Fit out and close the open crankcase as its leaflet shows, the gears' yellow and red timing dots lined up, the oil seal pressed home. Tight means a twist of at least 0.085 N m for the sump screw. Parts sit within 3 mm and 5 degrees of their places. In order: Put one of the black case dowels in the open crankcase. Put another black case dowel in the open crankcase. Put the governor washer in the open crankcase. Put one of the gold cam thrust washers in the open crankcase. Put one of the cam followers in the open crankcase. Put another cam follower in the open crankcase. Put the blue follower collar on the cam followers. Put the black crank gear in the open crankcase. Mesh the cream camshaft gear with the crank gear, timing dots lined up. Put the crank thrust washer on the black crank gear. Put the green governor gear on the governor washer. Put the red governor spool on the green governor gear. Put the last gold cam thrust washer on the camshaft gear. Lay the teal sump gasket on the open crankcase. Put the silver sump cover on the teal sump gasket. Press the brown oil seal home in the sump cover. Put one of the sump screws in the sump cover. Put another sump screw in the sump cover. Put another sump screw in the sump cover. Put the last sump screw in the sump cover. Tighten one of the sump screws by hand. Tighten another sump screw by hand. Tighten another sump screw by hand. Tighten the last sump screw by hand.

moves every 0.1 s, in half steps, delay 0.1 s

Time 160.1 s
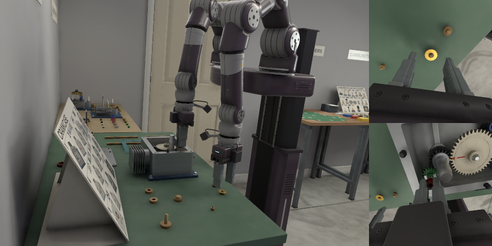C513 R500579502500600500466500594011e512458525 L537598464500600500575500566050e534470462

hold
hold
R500504503 L500516503500500500490
R502510501 L502532504
R502514501 L503534502
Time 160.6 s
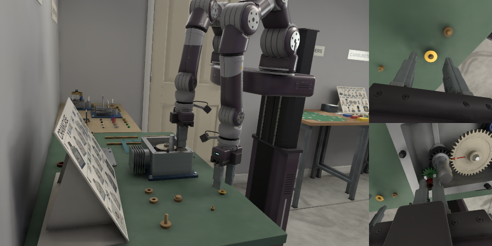C513 R500580502500600500466500594011e512458525 L537601464500600500575500566040e534472461

R502516501500498500500 L502526501
R500514503 L502518501
R500512503 L500512503
hold
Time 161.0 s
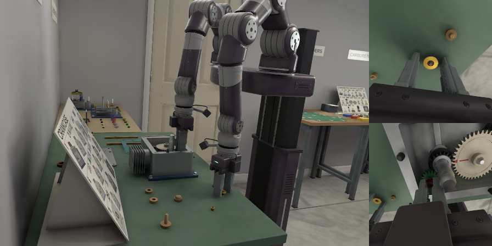C513 R500584502500600500466500594011e512461524 L537606464500600500575500566040e533478461

hold
hold
R500502503500500500510 L500500503500500500480
R500502503500500500507
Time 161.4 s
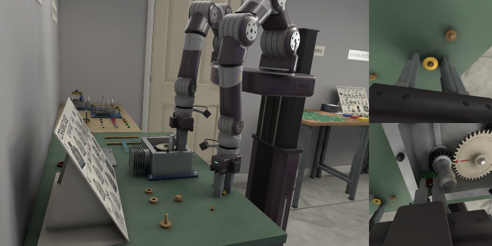C513 R500584501500600500466500594011e511462524 L537606464500600500575500567040e533479461

hold
L500500500
R502486501
R502468501 L502500501500500500495
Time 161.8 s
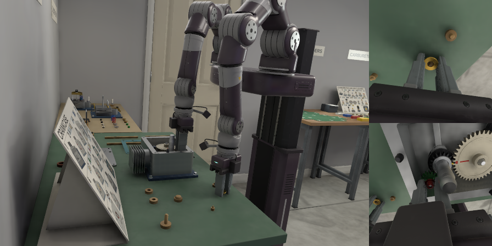C513 R500584502500600500466500594018e511462524 L537606464500600500575500566024e533479461

R502450501 L502490501
R500434503 L502468501
R496436512502500501522 L499450509
R489456526 L495442521500498500500
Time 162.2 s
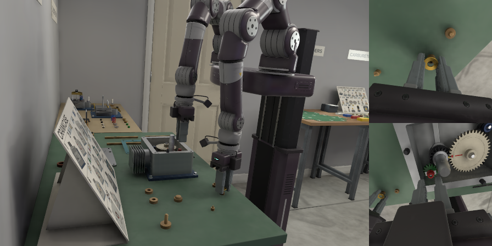C513 R500573501500600500466500594018e513453526 L537602464500600500575500566023e534476461

R475478549 L484442543
R459492569 L471444565500496500500
R450500585 L460446582500496500500
R448506591 L453444587502494501500
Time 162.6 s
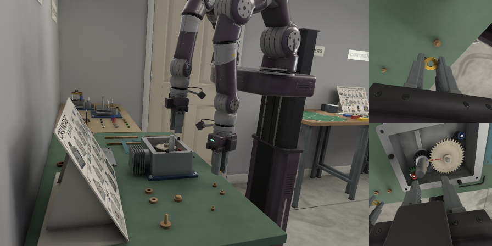C513 R493569513500600500466500594040e508447533 L532590474500600499573501568023e530464470

R449512589500500500500e440502543 L452444586503494500500e489468551
R451518587 L448444584503494500500
R451522587 L442454582
R449524589 L436472584500496500500
